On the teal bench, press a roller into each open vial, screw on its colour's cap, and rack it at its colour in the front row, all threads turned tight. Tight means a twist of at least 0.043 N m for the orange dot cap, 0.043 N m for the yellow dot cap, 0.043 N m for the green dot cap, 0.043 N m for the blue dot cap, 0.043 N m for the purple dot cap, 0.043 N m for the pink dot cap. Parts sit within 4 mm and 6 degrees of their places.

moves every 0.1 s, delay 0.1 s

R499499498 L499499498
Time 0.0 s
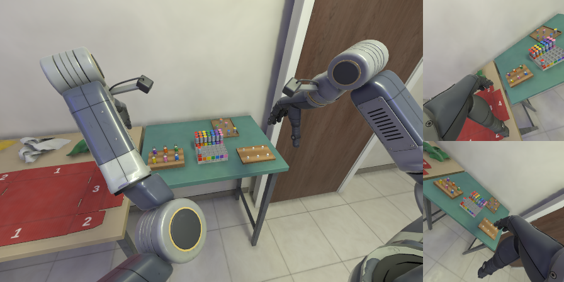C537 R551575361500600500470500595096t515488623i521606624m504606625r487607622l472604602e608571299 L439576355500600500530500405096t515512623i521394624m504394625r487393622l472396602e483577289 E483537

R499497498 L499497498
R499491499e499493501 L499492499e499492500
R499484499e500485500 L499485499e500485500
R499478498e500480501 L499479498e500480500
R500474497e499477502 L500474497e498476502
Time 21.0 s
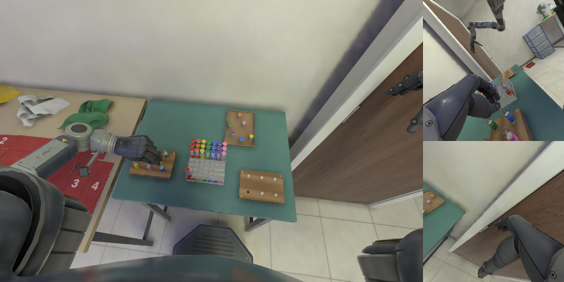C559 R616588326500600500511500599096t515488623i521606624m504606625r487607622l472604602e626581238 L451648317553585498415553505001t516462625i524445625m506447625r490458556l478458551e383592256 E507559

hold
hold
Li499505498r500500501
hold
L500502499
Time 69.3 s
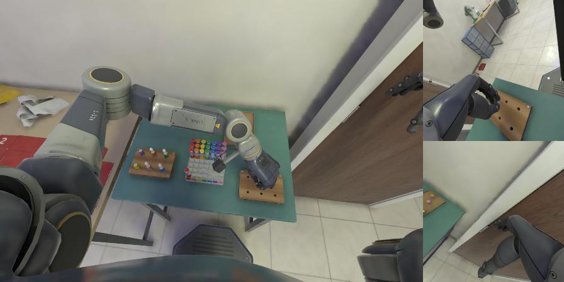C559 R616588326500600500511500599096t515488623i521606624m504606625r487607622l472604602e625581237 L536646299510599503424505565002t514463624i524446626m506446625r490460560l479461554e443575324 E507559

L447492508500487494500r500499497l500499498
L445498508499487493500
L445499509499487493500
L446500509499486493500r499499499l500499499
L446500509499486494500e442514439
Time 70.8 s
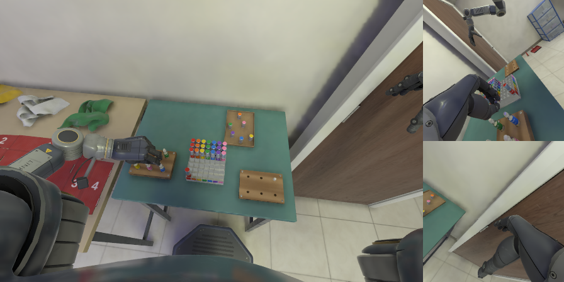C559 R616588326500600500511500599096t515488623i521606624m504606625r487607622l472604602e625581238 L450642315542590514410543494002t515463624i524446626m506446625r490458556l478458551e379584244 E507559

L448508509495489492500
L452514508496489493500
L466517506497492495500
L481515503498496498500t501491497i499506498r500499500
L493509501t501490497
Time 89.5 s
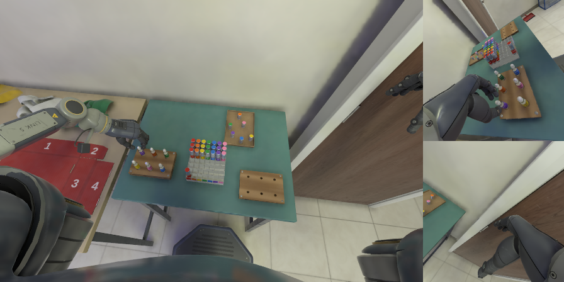C559 R616588326500600500511500599096t515488623i521606624m504606625r487607622l472604602e626581238 L430652335500600500403500477021t515471625i524435625m506435625r490460564l479461559e377569268 E507559

L506492500
L511496501
L511499502
L506502501
L502505499
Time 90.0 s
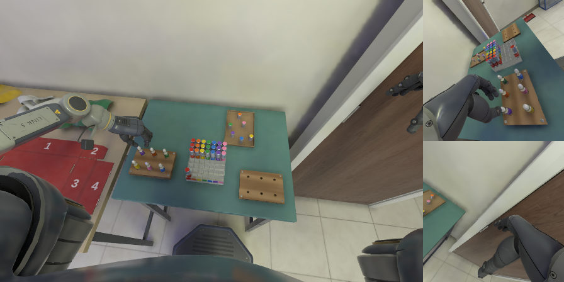C559 R616588326500600500511500599096t515488623i521606624m504606625r487607622l472604602e625581238 L434650336500600500403500477021t515471625i524435625m506435625r490460566l479461559e377567270 E507559

L500507499
L500509499
L500512499
L500514498500500500500
L500515499
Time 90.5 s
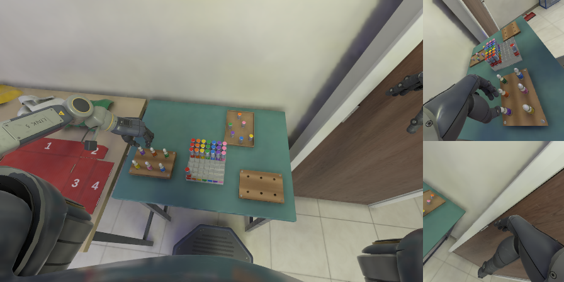C559 R616588326500600500511500599096t515488623i521606624m504606625r487607622l472604602e625582239 L434652337499600500403500476020t514470624i524435625m506435625r490460566l479461559e377568272 E507559

L499515499
L499515499t502501501
hold
hold
L499506498t502502501
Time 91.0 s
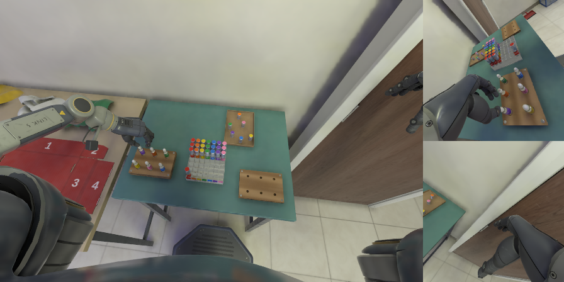C559 R616588327500600500511500599096t515488623i521606624m504606625r487607622l472604602e625582239 L434652338498600501403498476020t514470624i524435625m506435625r490460566l479461559e377567273 E507559

L500497499t502503501
L503485500500506498500
L508475501500514498500t501503501i500498500m500498500
L519480501500529499500t500501500
L528491502500543500500t499500500
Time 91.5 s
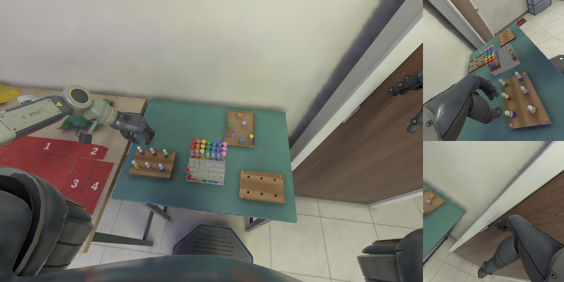C559 R616588326500600500511500599096t515488623i521606624m504606625r487607622l472604602e626581238 L437645337500600500400500492024t516473625i524435625m506434625r490460566l479461559e378564273 E507559

L532497504500550500500
L533499506500552500500
L533500506500552500500
L533500505500552500500
L533500503500552500500
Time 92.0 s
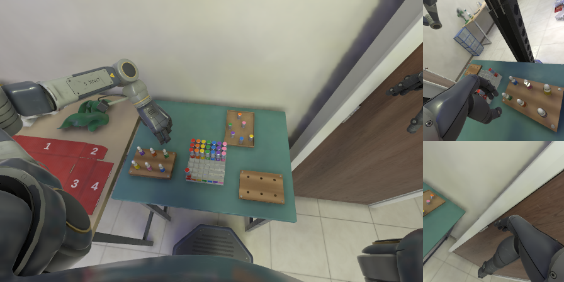C559 R616588326500600500511500599096t515488623i521606624m504606625r487607622l472604602e625581237 L454644340500600500435500576025t515473625i524434625m506433625r490460566l479461559e395566302 E507559

L533499503500552500500
L532499504500552500500
L532500505500552500500
L532500505500552500500
L532500505500552500500
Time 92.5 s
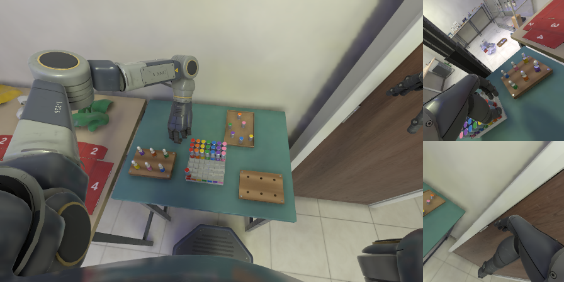C559 R616588326500600500511500599096t515488623i521606624m504606625r487607622l472604602e625581237 L472644343500600500528500596025t515473625i524434625m506433625r490460566l479461559e426565322 E507559

L532499505501552500500
L532500504501552499500
L532500504500552499500
L531500504500552500500
L531500504500552500500
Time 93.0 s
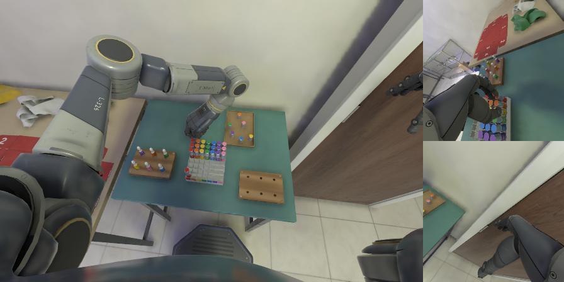C559 R616588326500600500511500599096t515488623i521606624m504606625r487607622l472604602e625581237 L488644346500600500592500539025t515473625i524434625m506433625r490460566l479461559e452561326 E507559

L531499505500552500500
L532499505500552500500
L532500504500552499500
L531500504500551499500
L531500505500551499500
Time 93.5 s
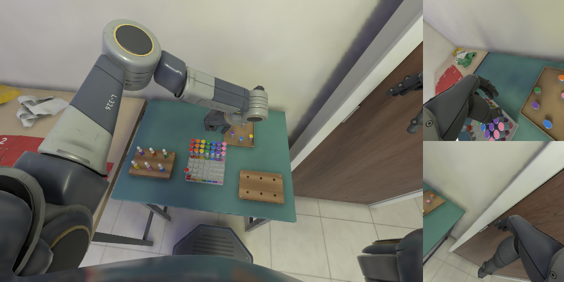C559 R616588326500600500511500599096t515488623i521606624m504606625r487607622l472604602e625581237 L506644349500600499583500445025t515473625i524434625m506433625r490460566l479461559e462554325 E507559

L531504505500552500500
L531510505500552500500
L531523504500551499500e489513503
L529533504500549499500e487527504
L521531504500538499500e490526503
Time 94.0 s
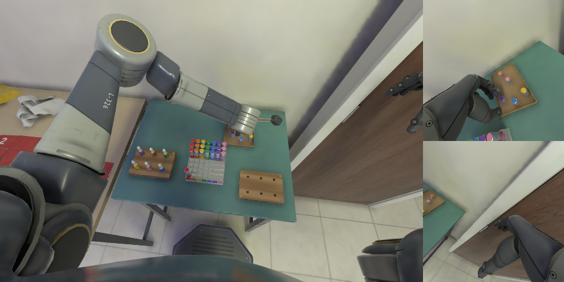C559 R616588326500600500511500599096t515488623i521606624m504606625r487607622l472604602e625581238 L524649353499600500501500400025t515473625i524434625m506433625r490460566l479461559e460552325 E507559

L512522503500524498500e492521501
L505511501500511498500e494515501
hold
hold
L498499501
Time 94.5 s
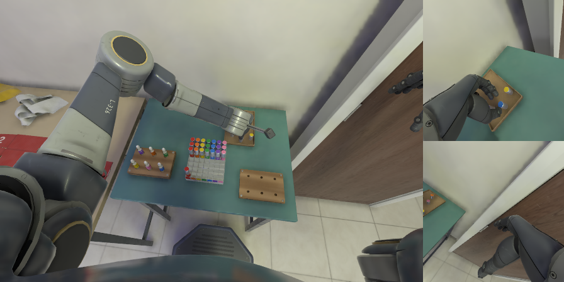C559 R616586326500600500511500599096t515488623i521606624m504606625r487607622l472604602e625580238 L531657353500600500460500408025t515473625i524434625m506433625r490460566l479461559e457559326 E507559

L498502500
L498508500
L498515500
L498518500
L498516500
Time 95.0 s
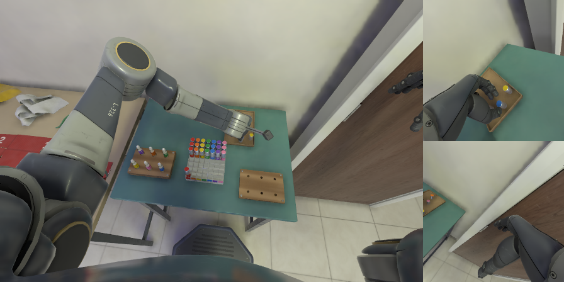C559 R616586326500600500511500599096t515488623i521606624m504606625r487607622l472604602e625580238 L531662354500600500461500408025t515473625i524434625m506433625r490460566l479461559e457562325 E507559

L499510499
L499505499t500494500i500505500m500504500
L499502499m500505500
L499501499t500494500i500506500m500505500
Lt500494500i500506500m500505500
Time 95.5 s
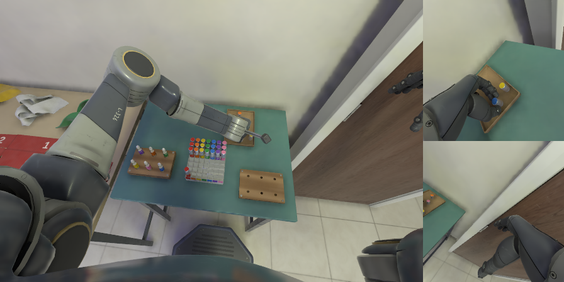C559 R616586326500600500511500599096t515488623i521606624m504606625r487607622l472604602e625580238 L531666354500600500461500408016t515468625i524438626m506437625r490460566l479461559e458566325 E507559

L498500499t500494500i500506500m500505500
Lt500500499i500500499m500505500
Lm500505500
L499499499t501491497i499506498m500502499
L499492499t501482495i498510498m500503497r500500497l500500498
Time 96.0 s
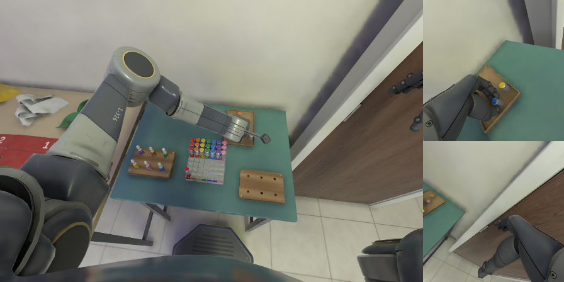C559 R616586326500600500511500599096t515488623i521606624m504606625r487607622l472604602e625580238 L530666354500600500461500408012t515468625i524439625m506443626r490460566l479461559e458566325 E507559

L499482499500499500500t502480495i498510498m500504497
L496471498500494500500t502483495i498510497m499506497r500500497l501500497
L493464496500487500500i498511496r500500497
L486460493500473501500i498512496m499507497r500500497l501499497
L479461489500459502500t503482494i497513496m500508497r500500497
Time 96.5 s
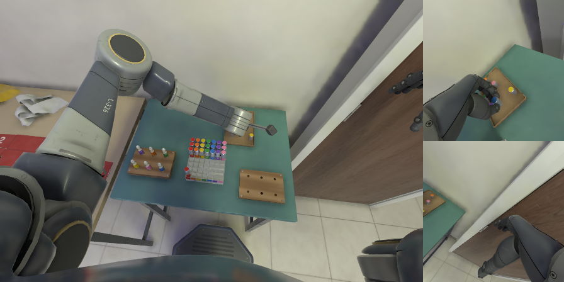C559 R616586326500600500511500599096t515488623i521606624m504606625r487607622l472604602e625580238 L528653353500600500475500403008t514464625i524440626m506442625r490460562l479461556e456558326 E507559

L475466487500451502500t504480493i497514495m500508496r500500497l500500498
L474473487500449502500t504479492m500509496l500500498
L473485488500448502500m500508496r500499497l500500498
L473494488501448502500i497514495l500499498
L474499487501448502500
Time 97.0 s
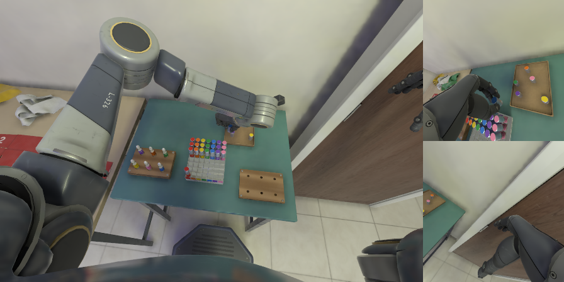C559 R616586326500600500511500599096t515488623i521606624m504606625r487607622l472604602e625580238 L516639348498600499554501416007t514464625i525441626m506442625r491460558l479460553e462553325 E507559

L473501487501448503500
L473501487501448503500r499499499l500499499e505511499
L473501487502449503500e501504500
L474500487502449502500e496500502
L474500487503448502500i496515494r500498499e485503503
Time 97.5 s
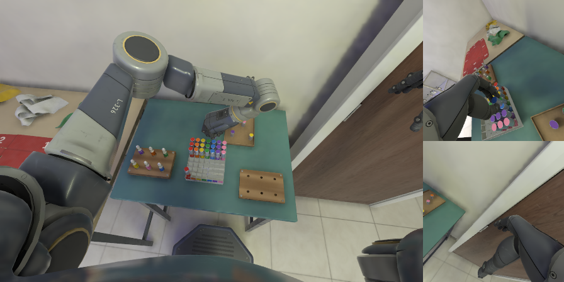C559 R616586326500600500511500599096t515488623i521606624m504606625r487607622l472604602e625580238 L501639340494600499600506506007t514464625i525441626m506442625r490458556l478458551e465558324 E507559

L473500488503448502500
L472501488503449502500
L472499488503449503500
L473499487503449503500
L474500487504449502500
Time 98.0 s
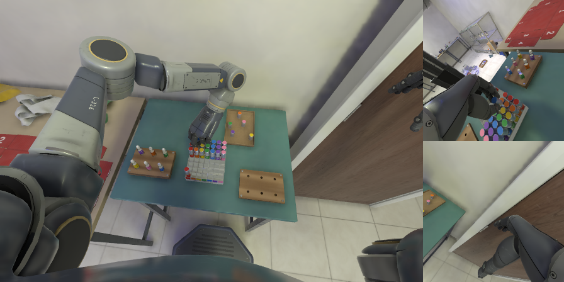C559 R616586326500600500511500599096t515488623i521606624m504606625r487607622l472604602e625580238 L489639335492600498559506580007t514464625i524441626m506442625r490457556l478458551e449561326 E507559

L474500487505449502500t505479492
L474499487504449503500
L474499488504449503500e437501476
L474500488505450503500e435499467
L473500487506450503500
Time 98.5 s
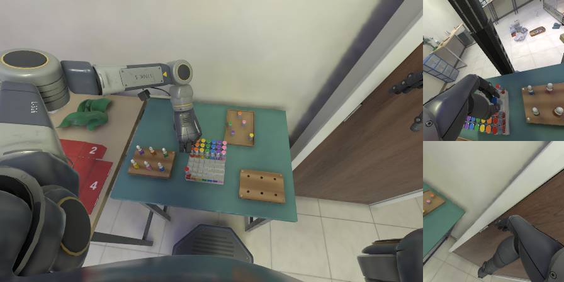C559 R616586326500600500511500599096t515488623i521606624m504606625r487607622l472604602e626580238 L474639328489599497459498591008t515464625i524441626m506443625r490457556l478458551e416562318 E507559

L473499487506449503500
L473499487506449503500
L474499488506449503500
L475501488506450503500
L478505489506456503500
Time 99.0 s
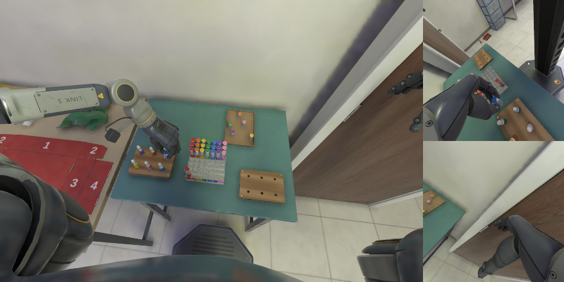C559 R616587326500600500511500599096t515488623i521606624m504606625r487607622l472604602e626580238 L461639322486599497405487528008t515464625i524441626m506443625r490457556l478458551e388555293 E507559

L482508491505464502500e491475475
L490508495503478501500e496485488
L497507498502491500500
L499505499
Lt504480493i497516494
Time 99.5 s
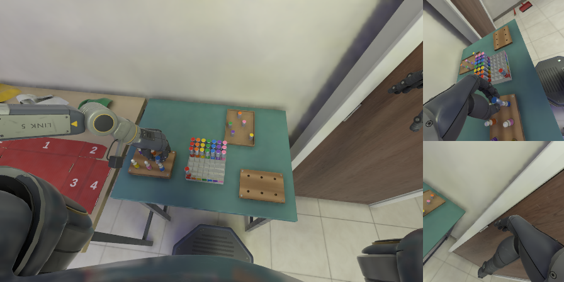C559 R616586326500600500511500599096t515488623i521606624m504606625r487607622l472604602e626580238 L454643318485599496405484473008t515464625i524441626m506443625r490457556l478458551e382544282 E507559

L499500499500500500500
L500499499
hold
L500500500500499500500
L500504500501495500500
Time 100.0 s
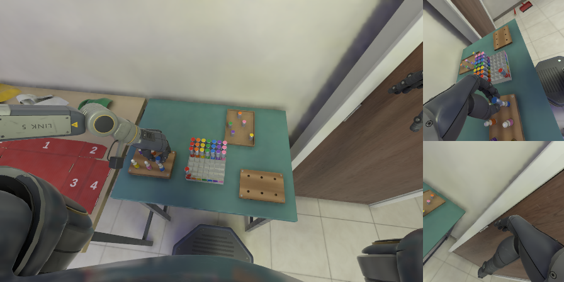C559 R616586326500600500511500599096t515488623i521606624m504606625r487607622l472604602e626580238 L454643318485599496405484473007t514464625i525441626m506443625r490457556l478458551e382544282 E507559

L501508500501491500500t505480493i495516494m499507497
L501510500502490500500
L501509498502490501500e503503506
L502507496501491500500e482541478
Re500500501 L501506498501491500500e473573456
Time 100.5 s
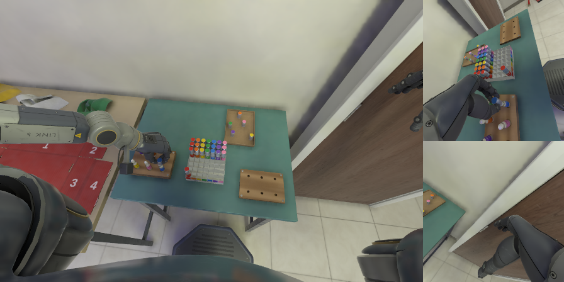C559 R616586326500600500511500599096t515488623i521606624m504606625r487607622l472604602e626580238 L454648318484599496411484458008t515465625i523440626m505443625r490457556l478458551e384542285 E507559

L497504501502492500500e483565459
L496502501e496537478
L498502499501499499500t503479493i497518493m501505498e498516487
L498502499501500497500e497510485
L497502498502500494500e498508482
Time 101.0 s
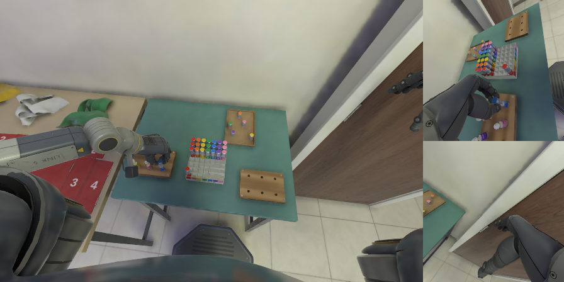C559 R616586326500600500511500599096t515488623i521606624m504606625r487607622l472604602e626580238 L454650318487599496415487450008t515465625i523440626m506443625r490457556l478458551e377568269 E507559

L497502498502500492500
L497503498502500492500
L497503498502500494500
L497503499501500496500
hold
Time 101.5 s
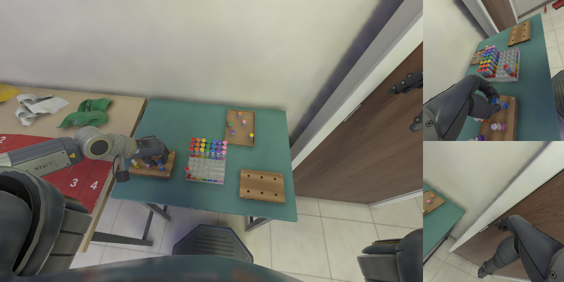C559 R616586326500600500511500599096t515488623i521606624m504606625r487607622l472604602e626580239 L453651318499600500414499449008t515465625i523441626m507443625r490457556l478458551e376571260 E507559

L499502499
Lt502479492i498516493
hold
L499502499500505500500
L499503499500519500500e502504510
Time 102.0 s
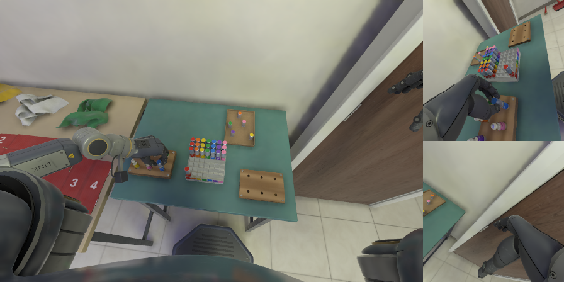C559 R616586326500600500511500599096t515488623i521606624m504606625r487607622l472604602e626580239 L453651318500600500413500450008t514465625i525442626m507443625r490457556l478458551e376571259 E507559

L499503500500530501500e505514514
L500502500500536500500
L500503499500545500500
L500503499500554500500t506479493e515508548
L500503500499558500500
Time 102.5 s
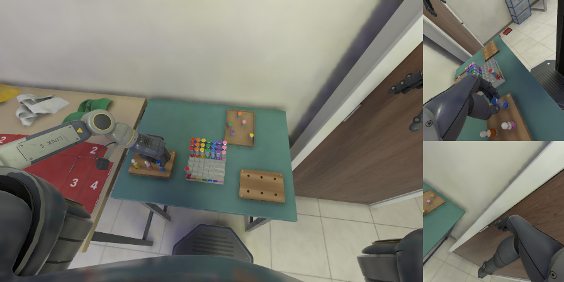C559 R616586326500600500511500599096t515488623i521606624m504606625r487607622l472604602e626580239 L453651318500600501401500513007t513465625i525443625m507443625r490457556l478458551e378576268 E507559

L500503500499559501500
L500502499500558501500
L500502499500558500500e533497549
L500503499500559500500
L500503499500559501500
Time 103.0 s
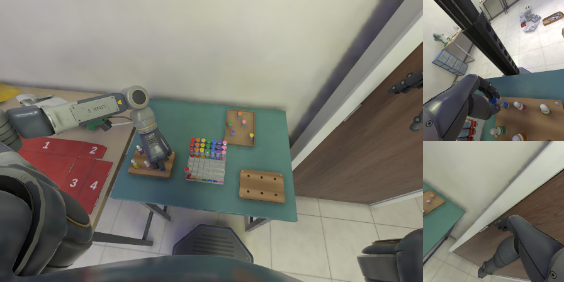C559 R616586326500600500511500599096t515488623i521606624m504606625r487607622l472604602e626580238 L453651318501600500465500594008t514465625i525442625m507443625r490457556l478458551e391574296 E507559

L499503499501558501500
L500503499500558500500
L500503500500558501500
L499503499501558501500
L499503499501559500500
